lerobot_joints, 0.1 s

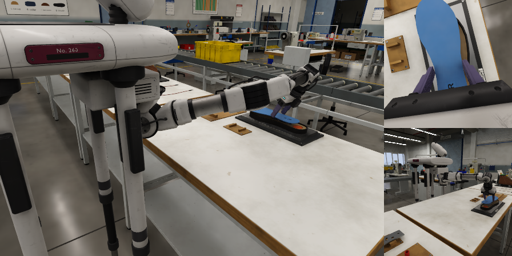R joints 46 107 -98 57 136 -86 102, 869 -89 925, 1 47 -88, 100 -3 0, 64. Torso joints 520. Base. Camera -129 -740 1320, 56 73 -39, 80 -60 2
{"j1.pos": 45.7, "j2.pos": 106.5, "j3.pos": -98.5, "j4.pos": 56.8, "j5.pos": 135.8, "j6.pos": -86.5, "j7.pos": 101.8, "grip.pos": 59, "t1.pos": 519.9, "forward.pos": 0.0, "left.pos": 0.0, "turn_left.pos": 0.0}

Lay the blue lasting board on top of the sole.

{"j1.pos": 45.4, "j2.pos": 106.3, "j3.pos": -98.6, "j4.pos": 55.6, "j5.pos": 135.5, "j6.pos": -87.0, "j7.pos": 101.0, "grip.pos": 50, "t1.pos": 519.9, "forward.pos": -0.1, "left.pos": 0.0, "turn_left.pos": 0.0}
